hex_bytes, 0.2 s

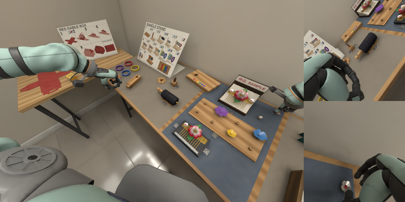R 646 494 282, 0 100 0, 99 0 10, 16, tips 14 19 90, 14 59 92, 5 37 62. L -189 323 338, 0 100 0, -86 0 -51, 0, tips 14 -33 90, 17 -42 91, 6 -37 57. Base. Camera 1316, -5 79 62, 100 6 0

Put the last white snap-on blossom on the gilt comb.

80180582E800800800CC3800800800800800800800800800800800800800800800FFF800800800800800800800800800800800800
